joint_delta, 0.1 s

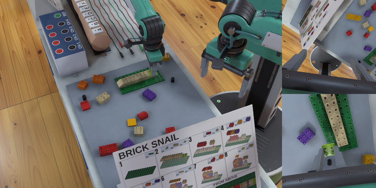R joints 111 69 -120 134 -92 76 -81, 403 -301 87, 0 2 -100, -58 -82 -1, 25. L joints 118 25 -91 98 116 -97 74, 521 48 348, 0 0 -100, 0 -100 0, 110. Torso joints 533. Base. Camera 1126 306 1020, -48 -45 -75, -66 75 -3

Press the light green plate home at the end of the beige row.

R484555486551459508434475 B500500500
